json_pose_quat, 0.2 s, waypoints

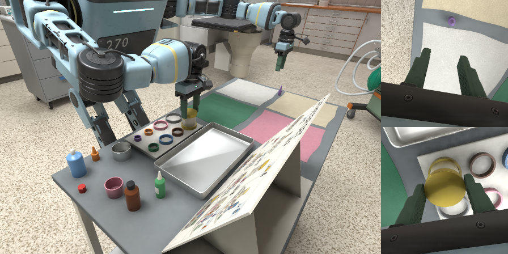R 397 17 77, 0 -1 -100, -1 -100 1, 55. L 513 576 136, 0 0 -100, -1 -100 0, 40. Base. Camera 837 -552 472, -51 67 -54, 78 62 3
{"right": {"position": [0.397, 0.017, 0.077], "rotation": [0.004, 1.000, -0.006, 0.001], "gripper": 0.055}, "left": {"position": [0.513, 0.576, 0.136], "rotation": [0.000, 1.000, -0.003, 0.002], "gripper": 0.040}, "base": [0.000, 0.000, 0.000]}

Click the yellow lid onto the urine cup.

{"right": {"position": [0.397, 0.017, 0.065], "rotation": [0.005, 1.000, -0.006, 0.000], "gripper": 0.045}, "left": {"position": [0.514, 0.576, 0.136]}}
